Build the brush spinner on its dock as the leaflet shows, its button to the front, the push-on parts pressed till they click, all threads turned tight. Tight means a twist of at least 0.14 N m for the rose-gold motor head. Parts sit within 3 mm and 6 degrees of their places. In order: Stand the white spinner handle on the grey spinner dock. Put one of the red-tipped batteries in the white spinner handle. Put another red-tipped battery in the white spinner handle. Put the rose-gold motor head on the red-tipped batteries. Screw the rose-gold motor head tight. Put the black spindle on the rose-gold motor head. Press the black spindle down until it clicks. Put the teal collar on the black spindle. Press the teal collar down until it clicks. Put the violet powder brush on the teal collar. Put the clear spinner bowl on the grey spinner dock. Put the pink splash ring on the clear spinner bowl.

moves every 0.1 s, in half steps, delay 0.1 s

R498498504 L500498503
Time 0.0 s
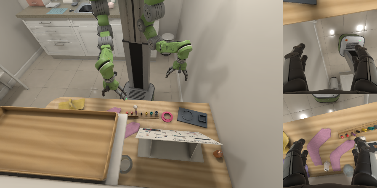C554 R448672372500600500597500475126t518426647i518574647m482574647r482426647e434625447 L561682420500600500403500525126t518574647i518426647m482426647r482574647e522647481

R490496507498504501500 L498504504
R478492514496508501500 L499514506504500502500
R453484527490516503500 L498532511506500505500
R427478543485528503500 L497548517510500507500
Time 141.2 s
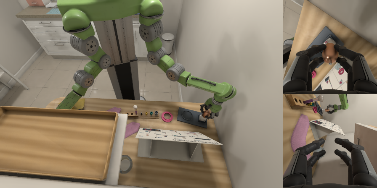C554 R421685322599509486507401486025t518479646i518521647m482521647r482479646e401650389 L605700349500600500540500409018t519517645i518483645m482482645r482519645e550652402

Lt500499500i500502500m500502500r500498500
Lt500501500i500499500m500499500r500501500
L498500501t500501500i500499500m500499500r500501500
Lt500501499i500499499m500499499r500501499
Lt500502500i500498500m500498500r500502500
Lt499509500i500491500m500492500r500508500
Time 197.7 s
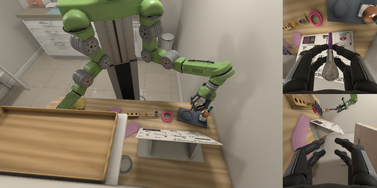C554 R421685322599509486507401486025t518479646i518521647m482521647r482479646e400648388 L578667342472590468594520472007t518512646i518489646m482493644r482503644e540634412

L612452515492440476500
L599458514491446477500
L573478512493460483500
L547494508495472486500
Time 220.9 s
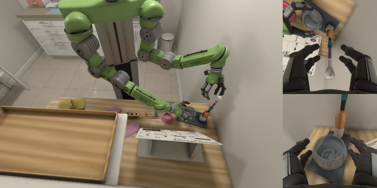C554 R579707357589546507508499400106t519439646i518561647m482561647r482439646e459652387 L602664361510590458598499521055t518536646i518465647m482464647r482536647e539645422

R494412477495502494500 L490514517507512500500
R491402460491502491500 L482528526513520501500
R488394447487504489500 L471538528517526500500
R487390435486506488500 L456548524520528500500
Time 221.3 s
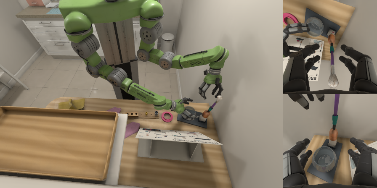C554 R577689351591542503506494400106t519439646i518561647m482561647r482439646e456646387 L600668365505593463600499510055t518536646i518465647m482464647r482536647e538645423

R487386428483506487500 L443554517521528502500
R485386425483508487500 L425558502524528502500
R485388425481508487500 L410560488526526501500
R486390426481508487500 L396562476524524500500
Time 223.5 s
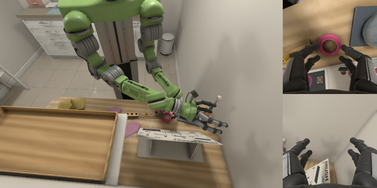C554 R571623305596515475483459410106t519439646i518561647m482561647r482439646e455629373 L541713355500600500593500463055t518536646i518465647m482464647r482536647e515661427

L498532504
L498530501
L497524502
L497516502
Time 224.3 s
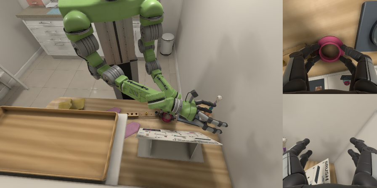C554 R571623305596515475483459410106t519439646i518561647m482561647r482439646e455629373 L541722356500600500593500463056t518536646i518464647m482464647r482536646e515664428

Lt500495500i500505500m500505500r500495500
hold
Lt500495500i500505500m500505500
Lt500501500i500505500m500505500r500495500
Lt500496499i500506499m500506499r500494499
Lt500491498i500512497m500512497r500488497
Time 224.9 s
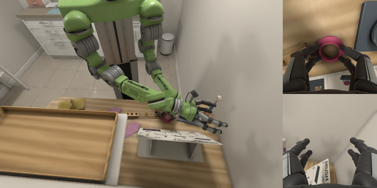C554 R571623305596515475483459410106t519439646i518561647m482561647r482439646e455629373 L541722356500600500593500463049t518533646i518468647m482468647r482533646e515664428

Lt500487497i500517496m500517496r500482496
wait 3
L497498502
L500490503
L501474502
L506458501499500498500
L518438502499502496500
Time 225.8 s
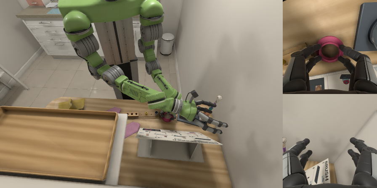C554 R571623305596515475483459410106t519439646i518561647m482561647r482439646e455629373 L541720356500600500593500463046t518531646i518469646m482470646r482531646e515663428

L534422500499504496500
L553412498499506496500
L573412499499508496500
L593422502500506497500
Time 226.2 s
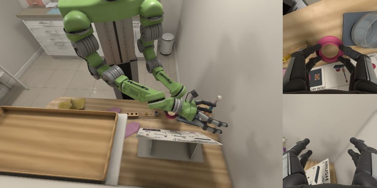C554 R571623305596515475483459410106t519439646i518561647m482561647r482439646e455629373 L549705356503600499592497460046t518531646i518469646m482470646r482531646e516658425

L602440505501506502500
L601464506502504503500
L589484507502504503500
L566500506501502502500
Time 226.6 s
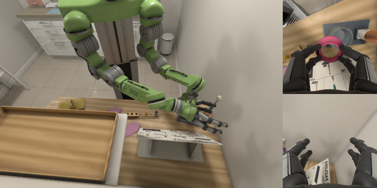C554 R571623305596515475483459410106t519439646i518561647m482561647r482439646e455629373 L569692356502600500590498456046t518531646i518469646m482470646r482531646e526650418

L541508505500500503500
L517512503500500500500
L502510503
hold
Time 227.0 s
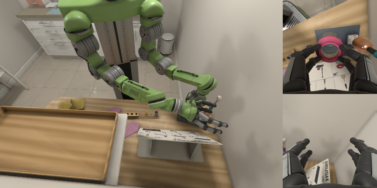C554 R571623305596515475483459410106t519439646i518561647m482561647r482439646e455629373 L580693357499600501590501456046t518531646i518469646m482470646r482531646e532650414

L496500501
hold
hold
hold
hold
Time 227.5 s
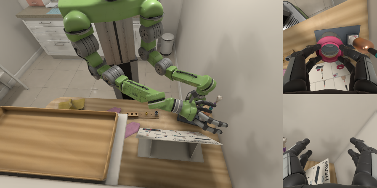C554 R571623305596515475483459410106t519439646i518561647m482561647r482439646e455629373 L580694357500600501590500455046t518531646i518469646m482470646r482531646e532651414

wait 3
L496496501
hold
L497498502
hold
hold
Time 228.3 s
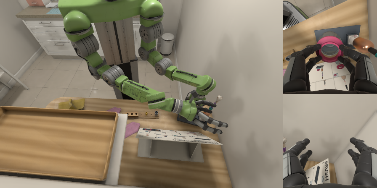C554 R571623305596515475483459410106t519439646i518561647m482561647r482439646e455629373 L580694357500600501590500455046t518531646i518469646m482470646r482531646e531651414

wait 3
L498500501
L497504502
L497508502
L496510501
L497508500
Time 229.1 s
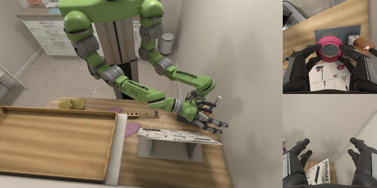C554 R571623305596515475483459410106t519439646i518561647m482561647r482439646e455629373 L580695357500600501590500456046t518531646i518469646m482470646r482531646e531651415

L498508501
L497508502498500501500
L497508502
L497508502
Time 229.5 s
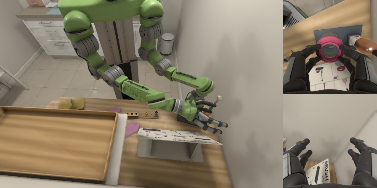C554 R571623305596515475483459410106t519439646i518561647m482561647r482439646e455629373 L579698357500600500590501455046t518531646i518469646m482470646r482531646e531653415

L497508502
L497508502
L498508501
L498508501
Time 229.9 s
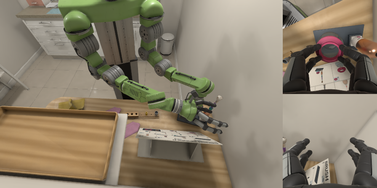C554 R571623305596515475483459410106t519439646i518561647m482561647r482439646e455629373 L579700357499600500589501455046t518531646i518469646m482470646r482531646e531654415

L498506501
L497504502
hold
hold
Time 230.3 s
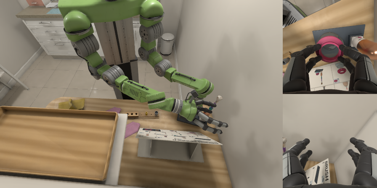C554 R571623305596515475483459410106t519439646i518561647m482561647r482439646e455629373 L580701357499600500590501455046t518531646i518469646m482469646r482531646e531655415

L497502500
L497506502
L497510502
L495514504
L495518504
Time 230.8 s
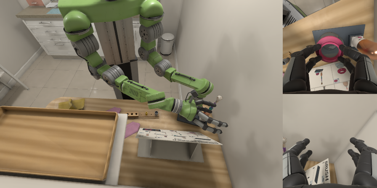C554 R571623305596515475483459410106t519439646i518561647m482561647r482439646e455629373 L579701357500600500589500455046t518531646i518469646m482469646r482531646e531655415

L495522504
L495526504
L495528506
L495530506
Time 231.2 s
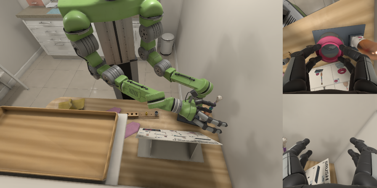C554 R570623305596515475483459410106t519439646i518561647m482561647r482439646e455629373 L579702357500600499589500455046t518531646i518469646m482470646r482531646e531655415

L502500499500500500500
L500500500
L500502500500500500500
hold
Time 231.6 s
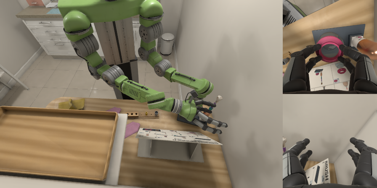C554 R571623305596515475483459410106t519439646i518561647m482561647r482439646e455629373 L580702357500600499589500455046t518531646i518469646m482469646r482531646e531655415

hold
L497502502
L498498501
hold
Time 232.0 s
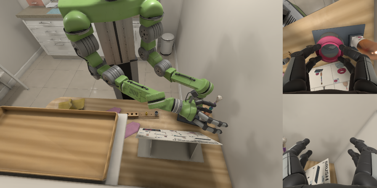C554 R571623305596515475483459410106t519439646i518561647m482561647r482439646e455629373 L580702357500600499589500455046t518531646i518469646m482469646r482531646e531655415

hold
Lt500490498i500516496m500517496r500485497
hold
Lt500494499i500509498m500509498r500491498
L497500502t500499500i500501500m500501500r500499500
Lt500501500i500499500m500499500r500501500
Lt500501500i500498500m500498500r500501500
L497502502t500502500i500498500m500498500r500502500
Lt500502500i500497500m500497500r500502500
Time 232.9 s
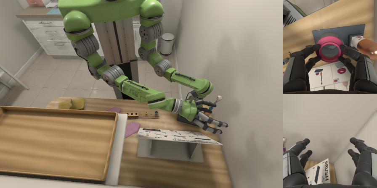C554 R571623305596515475483459410106t519439646i518561647m482561647r482439646e455629373 L580702357500600499589500455050t519534646i518467646m482467646r482533646e531655415

Lt500504500i500496500m500496500r500504500
Lt500502500i500496500m500496500r500504500
L497500502i500496500m500496500r500504500
hold
Li500497500m500497500r500503500
Li500498501
L497496502
L497490502m500500501
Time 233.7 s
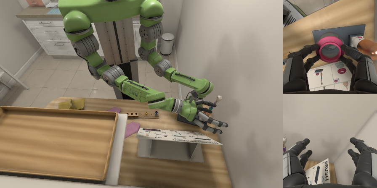C554 R571623305596515475483459410106t519439646i518561647m482561647r482439646e455629373 L579702357500600499589500455057t519536646i518463646m482462646r482537646e531655416

L498482501502500499500m500501500r500499500
L499470506i500501500m500501500
L501464519502496499500t500501500
L506468543504490499500
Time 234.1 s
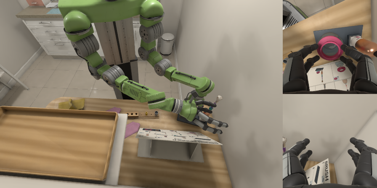C554 R571623305596515475483459410106t519439646i518561647m482561647r482439646e455629373 L580697358500600500590500456058t519536646i518462647m482463646r482537646e531653415

L512480568509486499500
L516500597513482498500
L516520617517478500500r500500501
L515536627521474502500
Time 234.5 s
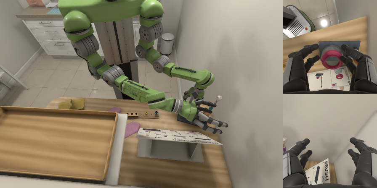C554 R571623305596515475483459410106t519439646i518561647m482561647r482439646e455629373 L582695374501600507594502466058t519537646i518462647m482463646r482537646e529651421

L512546629524474505500
L509550629526474506500
L508550623525476507500
L507544611522478506500
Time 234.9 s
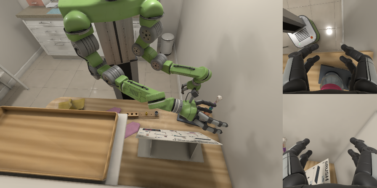C554 R571623305596515475483459410106t519439646i518561647m482561647r482439646e455629373 L585705402494597523598510485058t519537646i518462647m482463646r482537647e525653430

L504536591519482506500
L501524566515486504500
L500514537508492501500
L499504516504498499500
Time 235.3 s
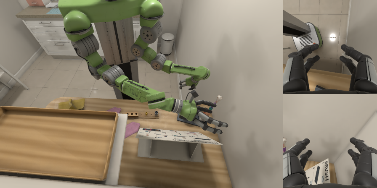C554 R571623305596515475483459410106t519439646i518561647m482561647r482439646e455629373 L586712419486594532599515499058t519537646i518462647m482463646r482537647e525656433

hold
hold
hold
hold
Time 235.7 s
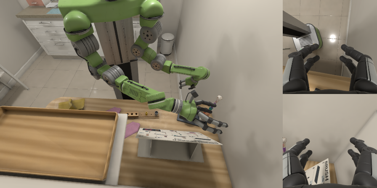C554 R571623305596515475483459410106t519439646i518561647m482561647r482439646e455629373 L586712420486593533599515499058t519537646i518462647m482463646r482537647e525657433

hold
hold
hold
hold
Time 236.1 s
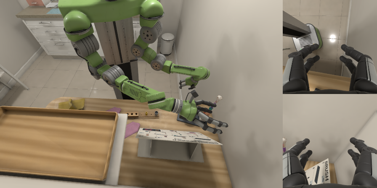C554 R571623305596515475483459410106t519439646i518561647m482561647r482439646e455629373 L586712420487593533599515499058t519537646i518462647m482463646r482537647e525657433

hold
hold
